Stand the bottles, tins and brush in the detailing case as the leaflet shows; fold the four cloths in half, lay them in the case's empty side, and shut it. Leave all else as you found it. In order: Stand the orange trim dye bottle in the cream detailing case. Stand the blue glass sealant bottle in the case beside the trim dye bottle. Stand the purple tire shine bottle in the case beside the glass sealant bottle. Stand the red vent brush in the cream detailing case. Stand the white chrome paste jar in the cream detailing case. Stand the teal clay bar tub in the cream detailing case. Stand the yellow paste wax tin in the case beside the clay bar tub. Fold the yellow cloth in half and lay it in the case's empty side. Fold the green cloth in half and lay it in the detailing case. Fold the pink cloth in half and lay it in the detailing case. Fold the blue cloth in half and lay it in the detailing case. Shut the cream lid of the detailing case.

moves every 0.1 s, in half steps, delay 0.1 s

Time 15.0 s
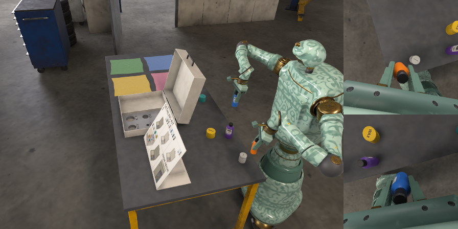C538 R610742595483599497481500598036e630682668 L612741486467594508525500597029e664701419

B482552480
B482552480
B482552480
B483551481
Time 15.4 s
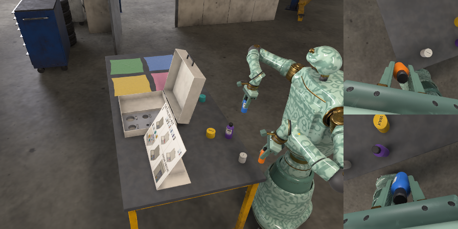C538 R622742579483599498487500599036e647682651 L618741470467594510530500595029e666701400

B483550481
B484548482
B484546483
B485543484
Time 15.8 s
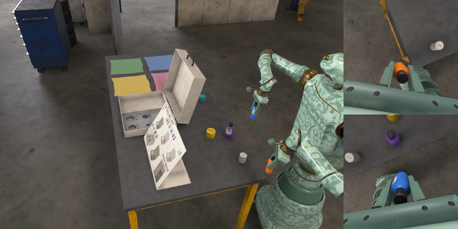C538 R634741562483599499493500600036e664682630 L623741453468594512536500593029e667701378

B486541484
B487538485
B488534487
B489531489
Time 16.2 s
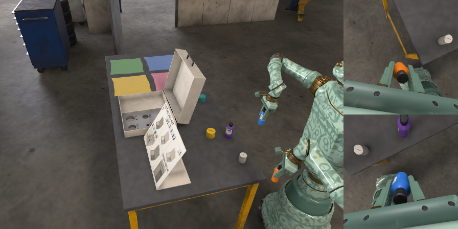C538 R641741550483599499497500600036e673682619 L626741442468594514540500592029e666701367

B490527490
B492523491
B493520492
B494516494
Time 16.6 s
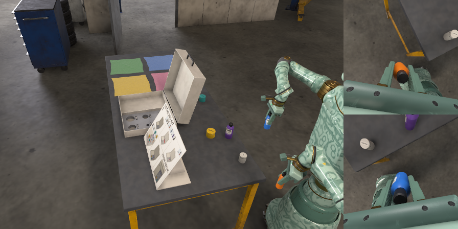C538 R646741540483599500500500600036e680682609 L628741433469594515543500590029e666701357

B496511496
B498506498
B499503498
B500504496
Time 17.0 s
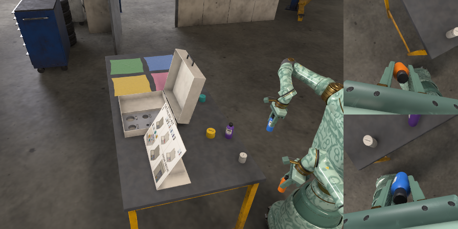C538 R648741536483599500502500600036e683682604 L628741429469594515544500590029e666701352

B501509492
B501515486
B502521480
B503527474
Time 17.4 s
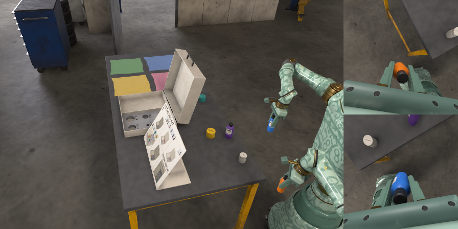C538 R649742535483599500504500600036e686682602 L627741428469594515546500589029e662701351

B503533468
B504538463
B505542459
B506547455
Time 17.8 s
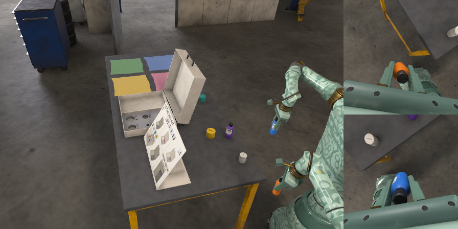C538 R652741528483599502514500599036e697682589 L619741424471594519555500584029e644701343

B506552450
B506555447
B507558444
B508560442
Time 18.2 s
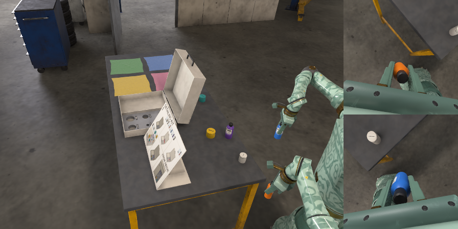C538 R655742519483599504527500596036e706682576 L609741420474594522565500576029e625701337

B508562440
B508563439
B508564438
B508564438
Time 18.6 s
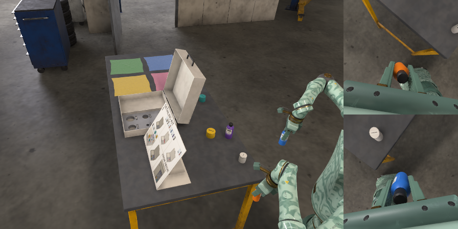C538 R657742507484599507544500590036e717682553 L594741417478594526577500563029e596701332

B509564438
B509563439
B508561440
B507559443
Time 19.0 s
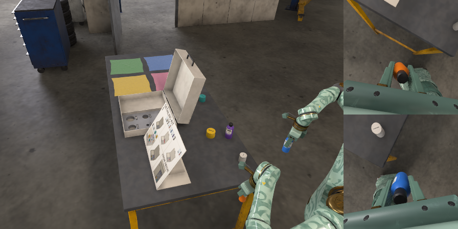C538 R657742492486599510561500579036e726682522 L577741417484594530589500546029e558701334

B507557445
B506554448
B506550452
B505545457
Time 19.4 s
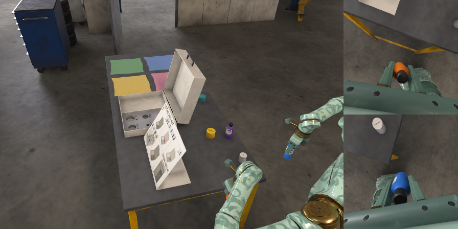C538 R654742480488599512573500569036e727682500 L564741419489594533595500532029e532701340

B505540461
B504536465
B503531470
B502525476
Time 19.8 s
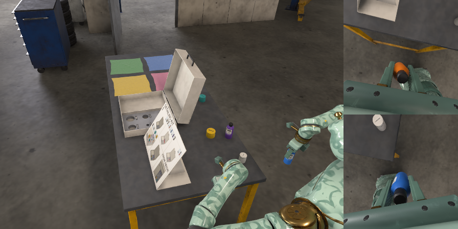C538 R652742474489599514579500561036e727682489 L556741422492594533598500522029e519701345

B502519482
B501512488
B500506494
B500503498
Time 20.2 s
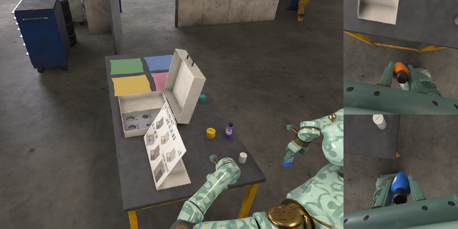C538 R650742470490599514583500556036e726682480 L551741424494594534599500516029e510701349

B500505498
B500509496
B500514494
B500519492
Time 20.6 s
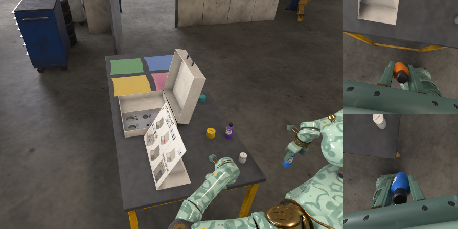C538 R649742469490599514583500556036e725682479 L550741424494594534599500515029e508701350

B500524490
B500528488
B501532486
B501536484
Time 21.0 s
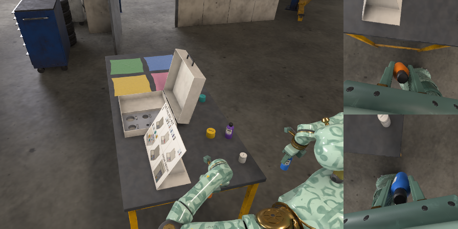C538 R643742463491599514585500553036e718682469 L542741422496594534599500512029e496701349

B501540482
B500544481
B501548480
B501551479
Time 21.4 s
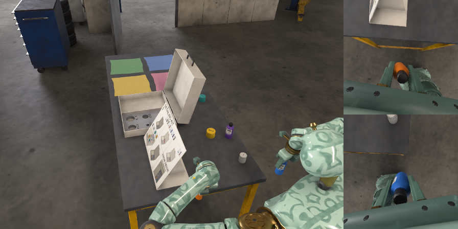C538 R633742455491599515588500548036e707682457 L530741419497594534600500507029e479701349

B501554477
B501556476
B502558475
B502560474
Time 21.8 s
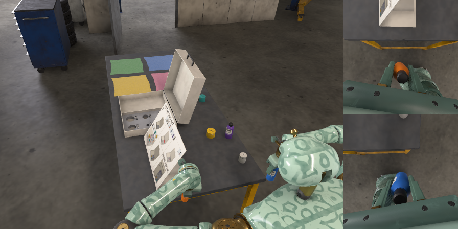C538 R618742446493599516591500542036e692682442 L513741417500594534600500500029e458701350

B501562473
B501562473
B502563473
B502564473
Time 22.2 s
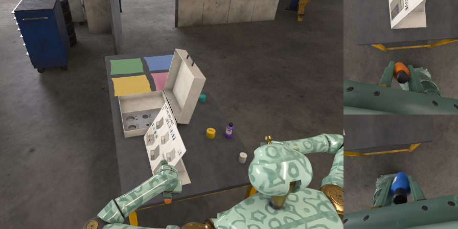C538 R603742437494599516593500536036e679682430 L496741415502594534600500493029e440701352

B501564473
B501564473
B502563473
B502562473
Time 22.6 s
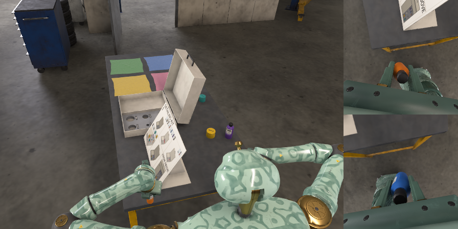C538 R585742428495599516596500528036e660682415 L477741415505594534599500485029e415701357

B502561473
B501559475
B501556476
B501553477
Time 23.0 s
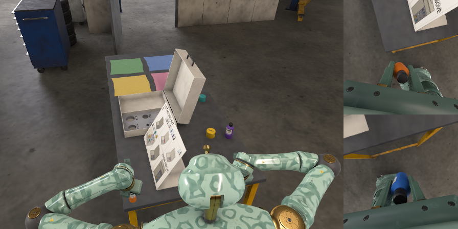C538 R567742422496599517598500521036e641682402 L458741417508594533597500477029e392701363

B501552478
B501548479
B501545480
B501542482
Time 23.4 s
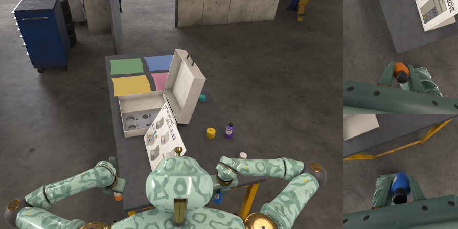C538 R550741416498599517599500513036e620682391 L440741419510594533596500470029e369701372

B500538484
B500534486
B500530487
B501526489
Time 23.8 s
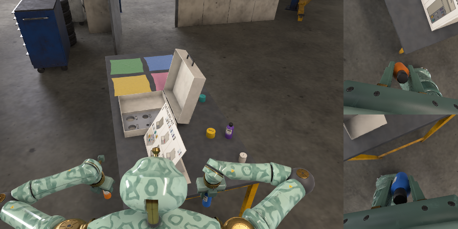C538 R540742414498599517600500509036e611682386 L431741421511594532594500467029e359701376

B500520491
B500516493
B500511495
B500507497
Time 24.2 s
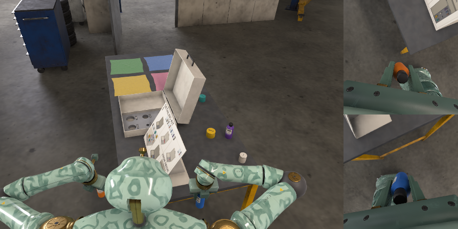C538 R533742412499599517600500506036e603682383 L424741423512594532593500464029e350701380

hold
hold
hold
B500501499
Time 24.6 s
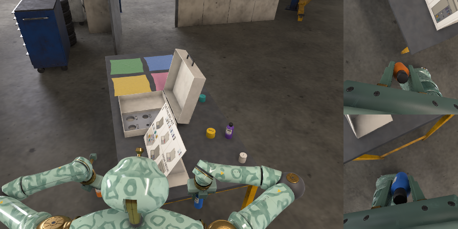C538 R532742412499599517600500506036e602682382 L423741423512594532593500463029e350701380

B500504496
B500509491
B499515486
B499520481
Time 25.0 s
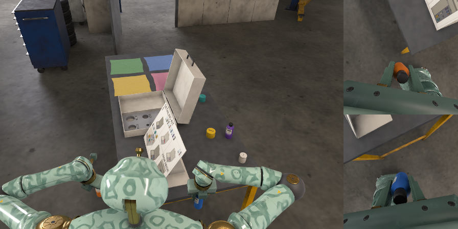C538 R531742411499599517600500505036e601682381 L423741424513594532593500462029e349701382

B499525476
B499530470
B499535466
B499539462
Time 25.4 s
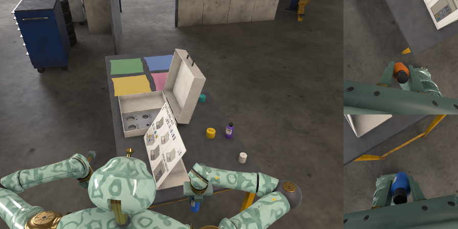C538 R527742407500599517600500498036e594682372 L420741427515594531590500456029e343701390

B499543458
B499547454
B499551451
B500553448
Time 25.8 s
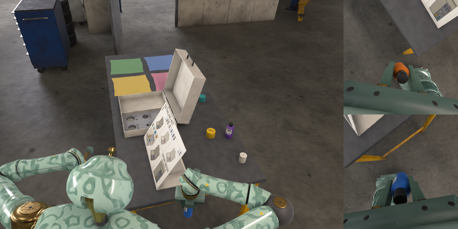C538 R518742400502599517599500484036e577682354 L414741435519594529583500444029e332701412

B500556446
B500558444
B499559443
B500560441
